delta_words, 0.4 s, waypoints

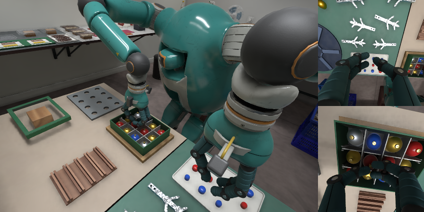R -51 426 480, -3 100 0, 87 2 -50, 0, tips 0 -10 130, 12 9 131, -12 5 129. L 126 270 165, 0 100 0, -74 0 67, 7, tips 0 13 146, 12 -12 147, -12 -12 146. Base. Camera 478, 6 58 82, 100 -10 0

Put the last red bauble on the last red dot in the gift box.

R down 10 tipaway 0 close 1t500502499i500498498m500500500 L right 0 close 1t500500500i500500500m500500500 B500500500
